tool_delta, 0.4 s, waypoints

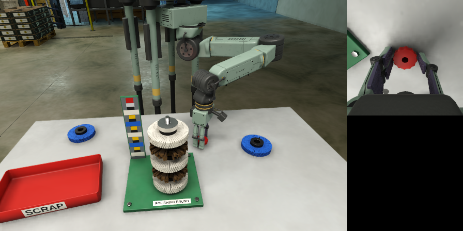R 98 541 665, 0 100 0, 48 0 88, 54. Base. Camera 563, -1 54 84, 100 3 0

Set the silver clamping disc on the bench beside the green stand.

R500500494500500499504 B500500500
